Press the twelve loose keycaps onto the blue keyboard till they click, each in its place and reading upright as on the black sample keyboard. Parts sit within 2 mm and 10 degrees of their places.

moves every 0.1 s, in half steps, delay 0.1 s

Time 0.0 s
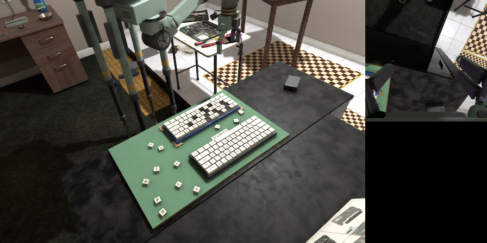C544 R538628493500600500563500577120e520589578

hold
B503497500
B509491500
B518482500
B526474500
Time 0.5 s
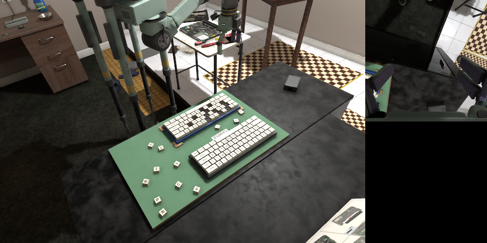C544 R538627488500600500563500577120e521589574

B532467500
B536463500
B537462500
B536464500
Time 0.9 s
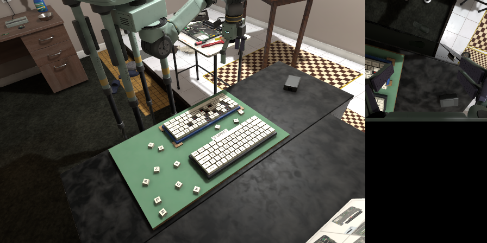C544 R540628464500600500564500577120e523589553

B532468500
B526475500
B518483500
B509491500
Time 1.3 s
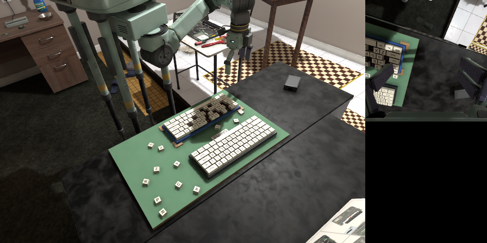C544 R542628451500600500564500577120e524588537

hold
hold
hold
hold
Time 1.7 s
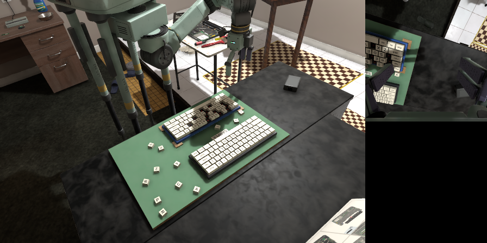C544 R542628450500600500563500577120e524589536

hold
hold
R482502487500498500460
R463504470500496500460
R434506445500494500460
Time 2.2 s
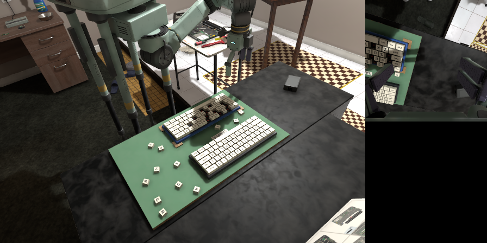C544 R538628447500600500562500578116e525587534

R414510428500492500460e529478442
R401514418500490500460e541486423
R398516416500490500460e553502407
R399516419499490502460e552506394
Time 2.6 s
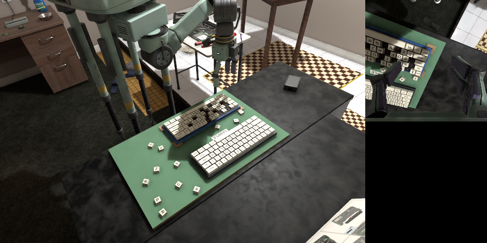C544 R521630433501600500558499582087e533584519

R399518419499490502460e549510382
R399520419499490502460e543514370
R400520417499492502464e534518358
R399520414499490502500e518510353
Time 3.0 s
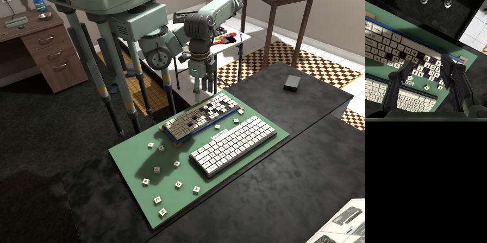C544 R500634416500600501552499586050e541586492

R401520418499490502500e505516351
R400520417497490500500e489510354
R400520417497490500500e478520353
R401516418499490502500e462510361
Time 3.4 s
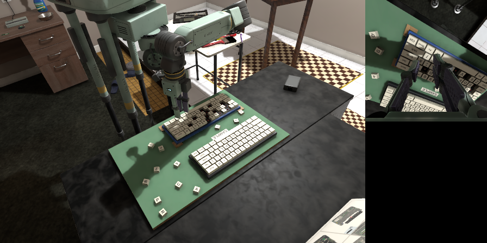C544 R479638399501600500546499589028e540588461

R401512418499492502500e449500374
R419510431497492500500e454514395
R439512449497494500500e465530416
R464516468499496502500e480520453
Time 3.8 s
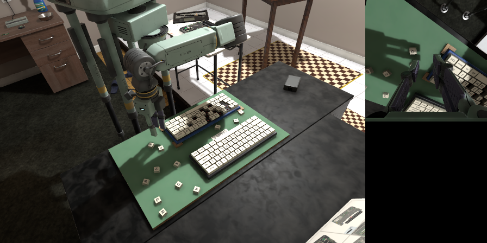C544 R461641384501600500540499592028e530591438

R480516483e490510477
R493510492e498504493
hold
hold
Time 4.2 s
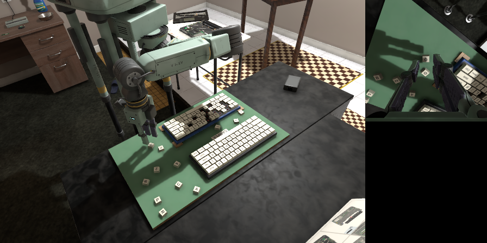C544 R457644381500600500539500592028e529592435

hold
R500524500
R500546500500498500500
R500542500
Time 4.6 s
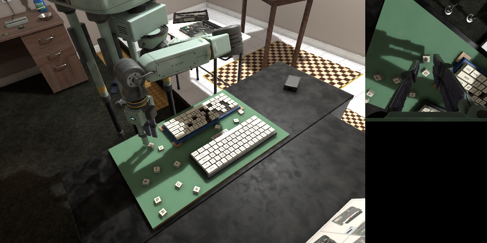C544 R457647381500600500539500592028e529594434

R500522500
R499508502
hold
hold
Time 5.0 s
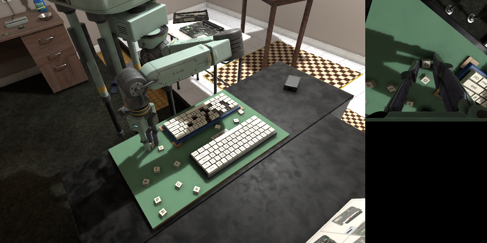C544 R457651381500600500538500592028e530595434

hold
R500500500500500500484
hold
hold
hold
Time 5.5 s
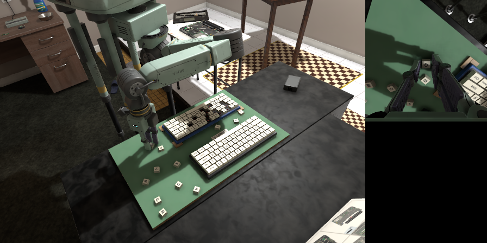C544 R457651381500600500538500592016e530595434

hold
hold
R500500500500500500494
hold
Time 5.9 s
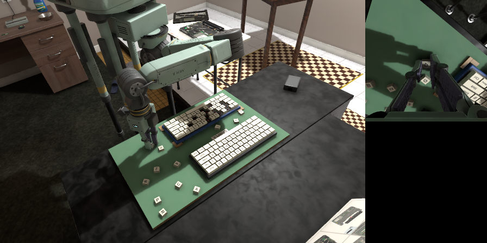C544 R457651381500600500538500592016e530595434

R500486500
R500462500
R511446506500502500500
R528446516500508500500
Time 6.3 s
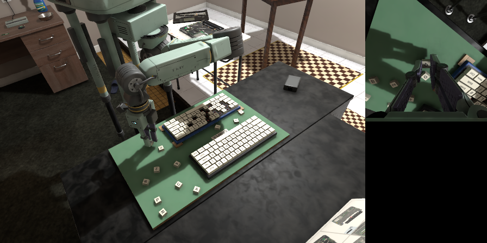C544 R457645381500600500539500592015e530592435

R558460533500514500500
R587482551500520500500
R606498562500524500500
R612502567503526500500e553526615
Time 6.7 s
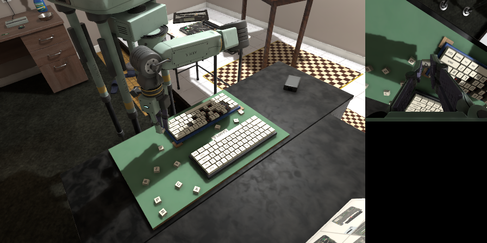C544 R474640390499600499551501586015e539596451

R612502567503528500500e541510626
R611500566501526498500e527500630
R610500563501526498500e517502628
R609502565501526498500e506504625
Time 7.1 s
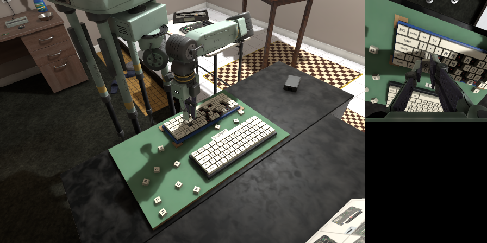C544 R497640404499600499566501575015e546598479

R610500563501526498500e496500622
R613500565501526498500e484490621
R601502559501524498500e483496600
R581506549501520498500e485504574
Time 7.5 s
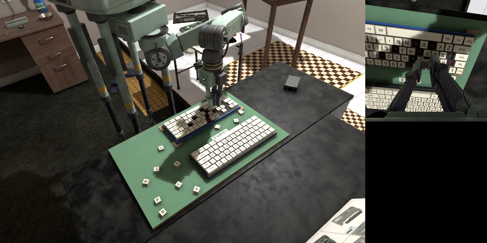C544 R522640419499600499580501560015e544598503

R552512531501514498500e487498548
R531514516501508498500e488488529
R515508506e492486514
R505504504e496494505
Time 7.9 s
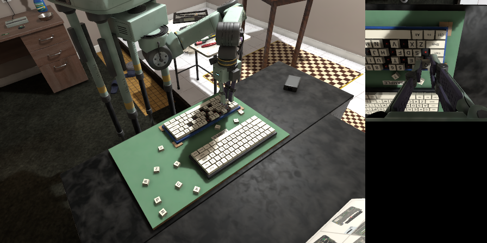C544 R528642422500600500583500556015e542596510

Re499498502
hold
hold
R500510497
R500518497
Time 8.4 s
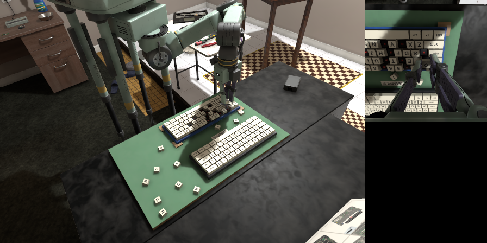C544 R528643422500600500583500556015e542597510

R500520500
R502516501
hold
R500504500500500500510
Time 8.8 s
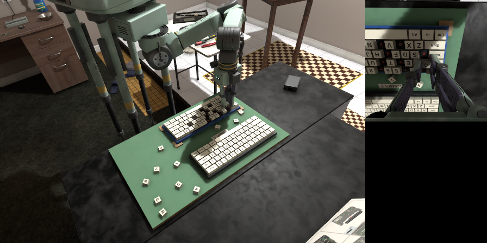C544 R528646422500600500583500556015e542598511

R498500499500500500507
hold
R500500500
hold
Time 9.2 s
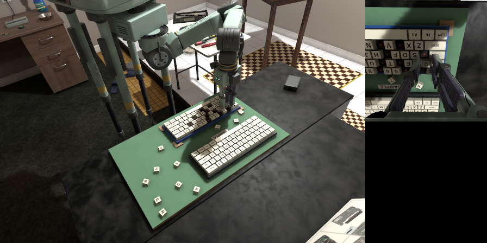C544 R528646422500600500583500556023e542598510

R500492500
R500486500501500498477
R502488501508500486500
R502496501516500475500
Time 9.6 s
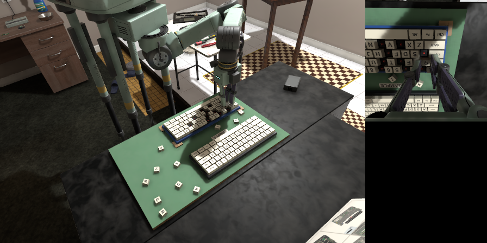C544 R528644422506600504583493556008e542596509

R502504501521500468500
R502508501520500470500
R502514501513500482500
R500518500505500494500
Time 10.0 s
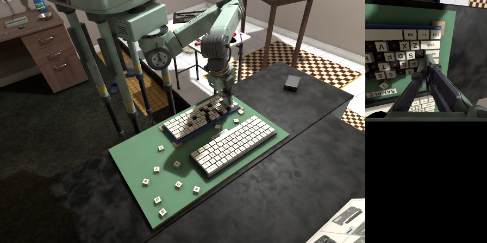C544 R528646423523596515580473554000e541587500

R500522500
R500528500
R502528501
hold
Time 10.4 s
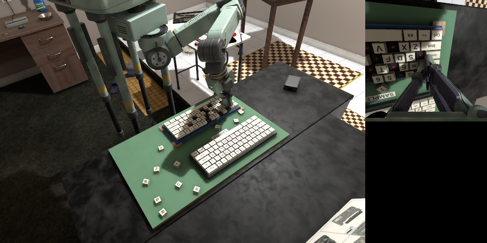C544 R528647423524596515579472554000e541587499

hold
hold
R501494498
R499468494499500504528
R490458480492498514500
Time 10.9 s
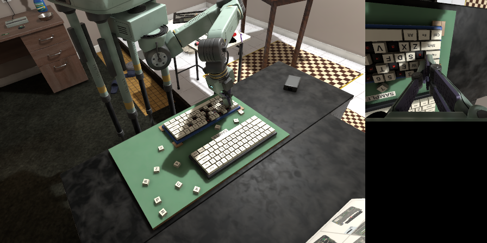C544 R528643422522597515580474554000e540586500

R474468461482496524500
R458488426477490530500e514522471
R445498401478486529500
R437498390487486518500
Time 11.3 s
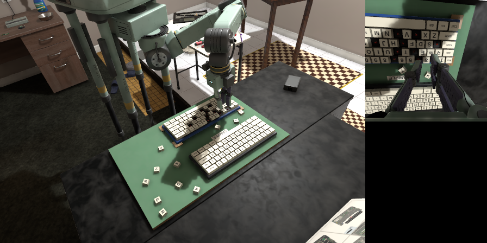C544 R520640409504600503579496561027e543589493

R437498387494486508500
R437500390499486502500e498508373
R436502389497484500500e490514370
R437502387498484499500
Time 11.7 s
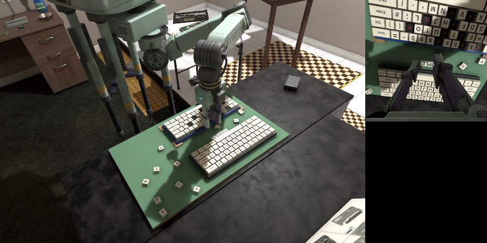C544 R507640385499600501572500569028e542590468

R440500390498484499500
R439500391498486499500
R440500390498486499500
R440500390498486499500
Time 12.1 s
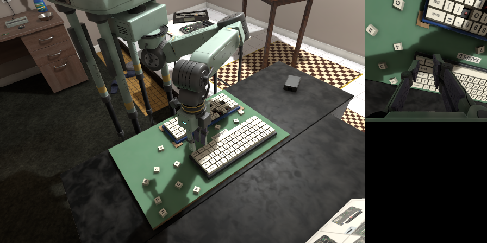C544 R493640359500600501563499577028e533589443

R439502391497486500500
R450514410497488500500
R463530432498490499500
R478540459498494499500
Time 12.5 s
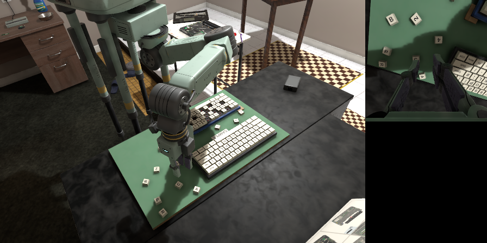C544 R483644342500600501557499582028e521592425

R490542477
R497536490497498500500
R501528498
R502514501
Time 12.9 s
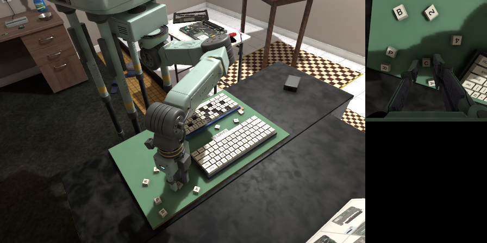C544 R482651340500600500556500583028e520595422

hold
R500500500
hold
R500500500500500500484
hold
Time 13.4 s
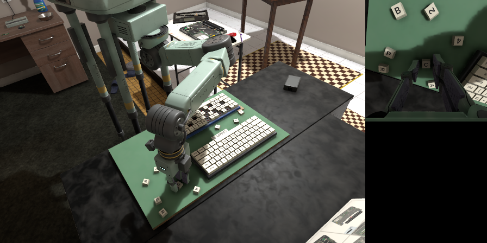C544 R482651340500600500556500583024e520596422

hold
hold
hold
hold
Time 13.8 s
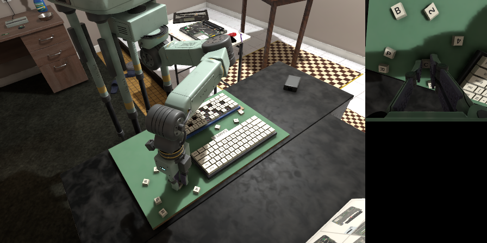C544 R482651340500600500556500583015e520596422

R500496500500500500495
R500476500
R500452503500498500500
R505442516500484500500
R514452535500466500500
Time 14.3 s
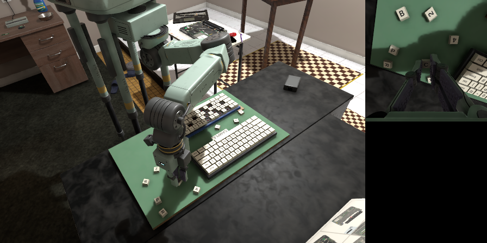C544 R482643342500600500553500585015e520592424

R525472564500440500500e538480553
R531490586500418500500e553488573
R535500596502408501500e561506579
R537500598502406501500e556504585
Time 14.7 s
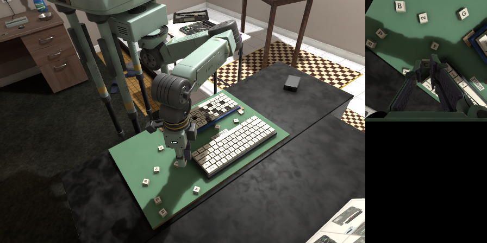C544 R489640360500600499494501600015e530589438

R537502598502406501500e548502586
R535500599503404500500e544504591
R534500601502404501500e535496594
R534500598502406501500e531500596
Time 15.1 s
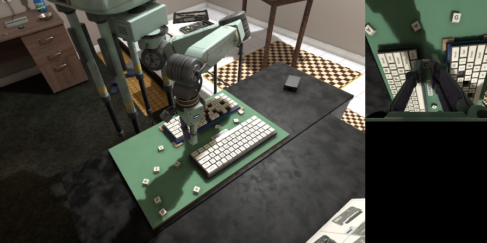C544 R497640381501600499432501573015e539589457

R537500598502406501500e527506598
R537502598502406501500e516496605
R535502599502406501500e508494609
R535500599502404501500e507508608
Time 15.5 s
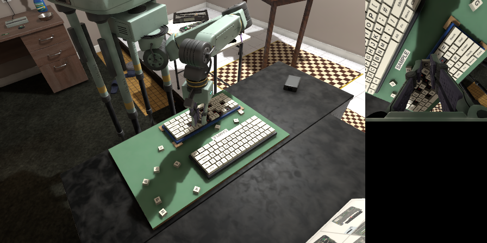C544 R504640401500600499401501515015e543589480

R535500596502406501500e498504609
R535502594502406501500
R527504580502424501500
R521508558502444501500
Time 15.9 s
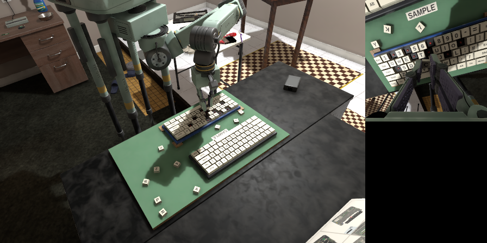C544 R510640418500600499408500460015e541588503

R514512535502464501500
R507512518502480501500
R502506507
hold
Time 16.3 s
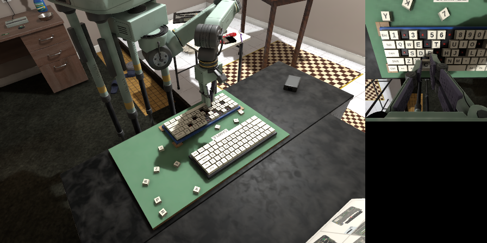C544 R512642423499600500417500444015e538587509

R502500501
hold
R500502500
R500510500
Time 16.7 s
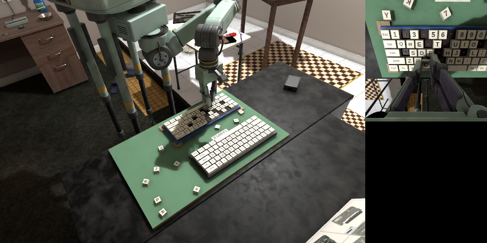C544 R512642423500600500417500445015e538587509

R500518500
R500518500
R500514500
R500508500
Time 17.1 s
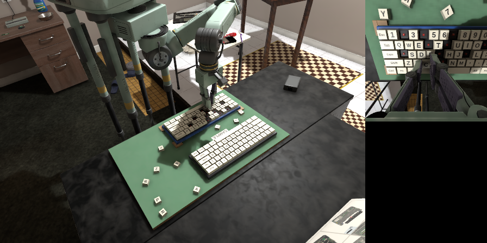C544 R512646423499600500417500445015e539589509

R500504500500500500510
R500502500500500500507
hold
hold
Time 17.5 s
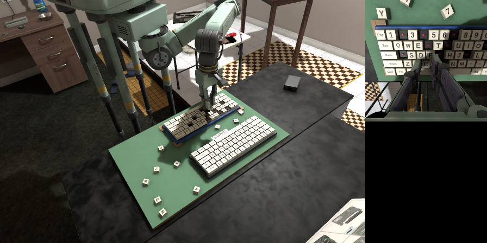C544 R512646423499600500417500445022e539589509

R500500500
R500494500
R500486500499500502478
R500488500492500511500
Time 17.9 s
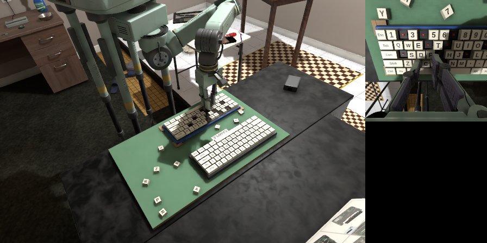C544 R512644423499600499417498445016e539588509

R498496499482500524500
R498504499479500532500
R498508499480500530500
R498514499488500519500
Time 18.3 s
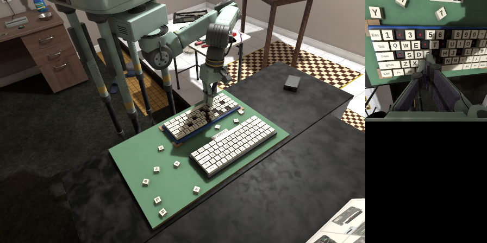C544 R511645423478597485420474447000e540601518

R500518500
R498524499
R498528499500500500500
R498528499
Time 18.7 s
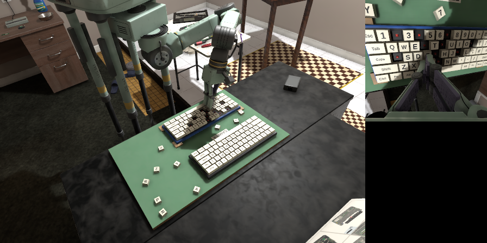C544 R511647423477596484420472447000e540604520

hold
hold
R498494499
R501468498504502498528
R512460491510508487500
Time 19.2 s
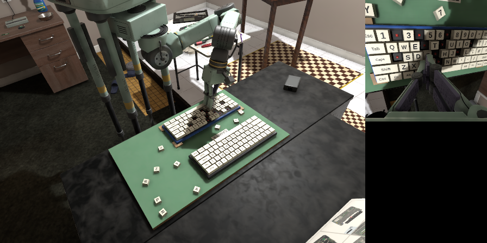C544 R512644422477596485420473447000e540603519

R527468480515516474500
R547486460518528466500
R564496448517538468500
R571500443508542479500
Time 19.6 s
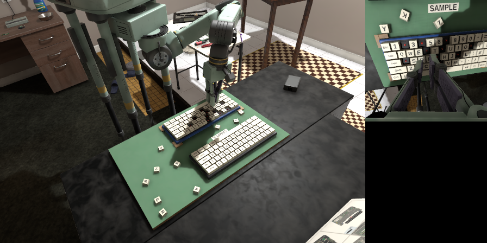C544 R521640415496600499408496461025e542592504

R571500443502542491500
R558506453500534497500
R543512462498526499500
R528516476498518499500
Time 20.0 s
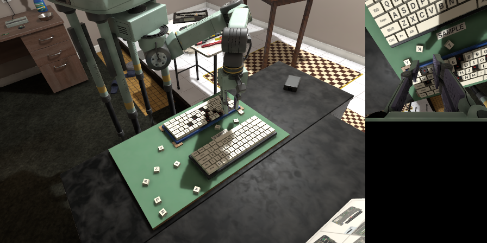C544 R533641405500600500401500486028e545594494

R516520489
R506534495500504500500
R501546498
R500540500
